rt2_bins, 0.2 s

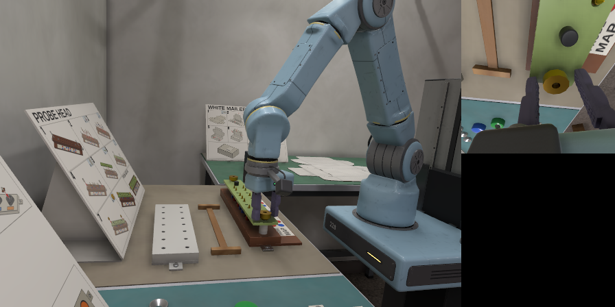R 472 116 69, 0 0 -100, -93 -36 0, 40. Base. Camera 680 713 306, -22 -96 -17, -97 22 7

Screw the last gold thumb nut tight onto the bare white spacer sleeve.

0 124 133 128 130 128 213 112 128 128 128
